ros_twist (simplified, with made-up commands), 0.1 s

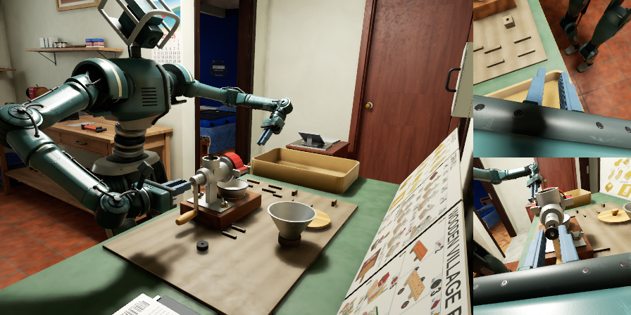R 422 -315 151, 23 97 0, 97 -23 0, 21. L 439 299 148, -29 -63 -72, -74 63 -24, 22. Base. Camera 852 -991 450, -37 89 -27, 92 39 3

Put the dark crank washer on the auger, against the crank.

right_twist: {linear: {x: 0.000, y: 0.000, z: 0.000}, angular: {x: 0.00, y: 0.00, z: 0.00}}
right_gripper: {position: 0.018}
left_twist: {linear: {x: 0.000, y: 0.000, z: 0.000}, angular: {x: 0.00, y: 0.00, z: 0.00}}
left_gripper: {position: 0.022}
cmd_vel: {linear: {x: 0.000, y: 0.000}, angular: {z: 0.00}}
